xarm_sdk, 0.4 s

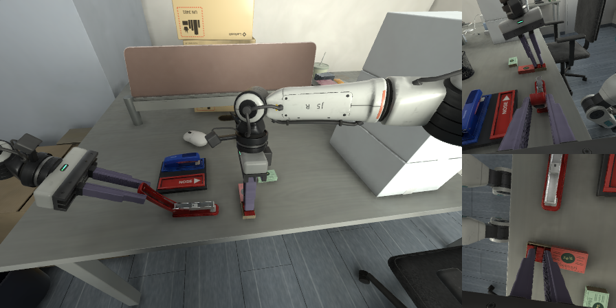R 429 -75 33, -20 0 -98, 98 -1 -20, 14. L 434 181 97, 0 -89 -46, -100 0 0, 26. Base. Head -5 41. Camera 154 -7 450, 75 -6 -66, -8 -100 0
right.set_servo_cartesian([429.2, -75.1, 32.6, -168.5, 0.1, 89.3])
right.set_gripper_position(96)
left.set_servo_cartesian([434.3, 181.1, 96.7, -179.5, -62.3, -90.7])
left.set_gripper_position(173)
base.move(0.0, 0.0, 0.0)
head.move(-4.5, 41.4)

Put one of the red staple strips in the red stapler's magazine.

right.set_servo_cartesian([428.9, -75.2, 29.0, -168.8, 0.1, 89.3])
left.set_servo_cartesian([434.5, 180.1, 93.6, -179.7, -61.8, -90.4])
left.set_gripper_position(157)
